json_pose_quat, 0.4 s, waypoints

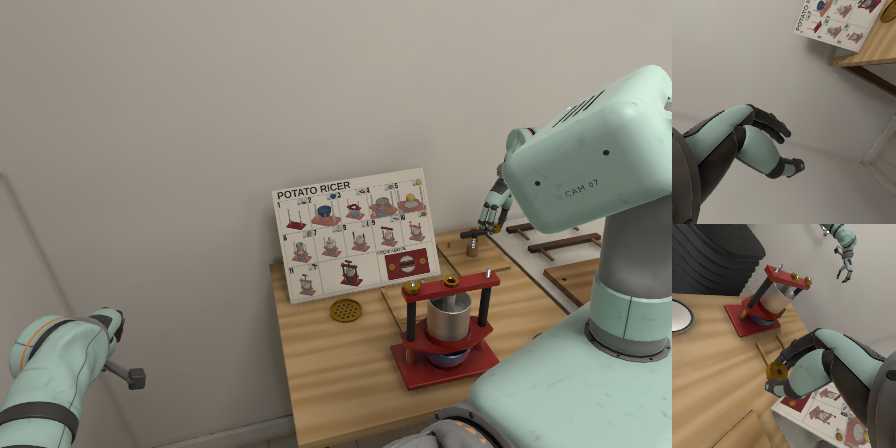R 476 -386 200, 0 0 -100, -3 100 0, 22, tips 13 20 105, 18 55 105, 4 54 105. L 521 441 271, 40 18 -90, -84 47 -28, 34, tips 12 -16 104, 18 -63 105, 4 -63 105. Base. Camera -83 376 745, 75 -44 -50, -54 -84 -7
{"right": {"position": [0.476, -0.386, 0.200], "rotation": [0.001, -0.017, 1.000, -0.001], "gripper": 0.022, "thumb": [0.013, 0.020, 0.105], "index": [0.018, 0.055, 0.105], "middle": [0.004, 0.054, 0.105]}, "left": {"position": [0.521, 0.441, 0.271], "rotation": [0.222, -0.514, 0.828, -0.032], "gripper": 0.034, "thumb": [0.012, -0.016, 0.104], "index": [0.018, -0.063, 0.105], "middle": [0.004, -0.063, 0.105]}, "base": [0.000, 0.000, 0.000]}

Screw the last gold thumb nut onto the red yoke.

{"right": {"position": [0.399, -0.279, 0.255], "rotation": [-0.006, -0.258, 0.966, 0.005], "gripper": 0.008, "thumb": [0.013, 0.031, 0.102], "index": [0.017, 0.048, 0.103], "middle": [0.004, 0.051, 0.104]}, "left": {"middle": [0.004, -0.062, 0.105]}}
